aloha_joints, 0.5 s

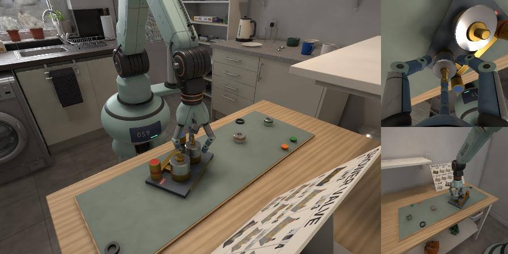R joints -6 17 113 -1 41 150, 418 48 78, -1 0 -100, -80 -60 1, 57, tips 0 -37 147, 32 18 146, -32 19 147. Torso joints 261. Base. Camera 901 -203 469, -77 39 -51, 46 89 -2
[-0.109, 0.302, 1.975, -0.019, 0.724, 2.620, 0.40, 0.000, -0.037, 0.147, 0.032, 0.018, 0.146, -0.032, 0.019, 0.147, 0.261, 0.000, 0.000, 0.000]

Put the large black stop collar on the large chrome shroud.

[-0.110, 0.215, 1.927, -0.017, 0.860, 2.619, 0.41, 0.000, -0.037, 0.147, 0.032, 0.018, 0.146, -0.032, 0.019, 0.147, 0.261, 0.000, 0.000, 0.000]
